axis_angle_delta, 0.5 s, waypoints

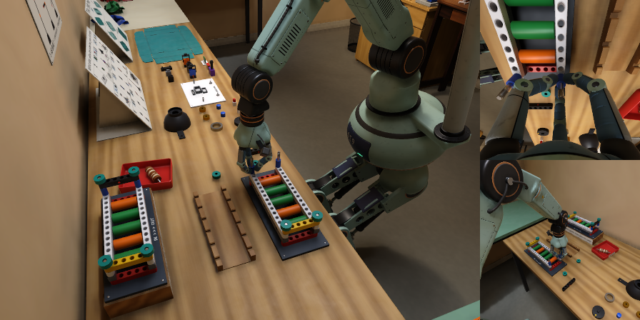R 452 145 68, 0 0 -100, 90 -43 0, 10, tips 0 -12 146, 13 7 147, -11 6 146. Base. Camera 647 838 683, -17 -75 -64, -97 25 -3

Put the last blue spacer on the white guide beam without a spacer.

position: 0.0 0.0 0.1; gripper: 3.1; thumb: 0.0 -1.1 0.0; index: 0.8 0.4 0.0; middle: -1.0 0.6 0.0
base: 0.0 0.0 0.0
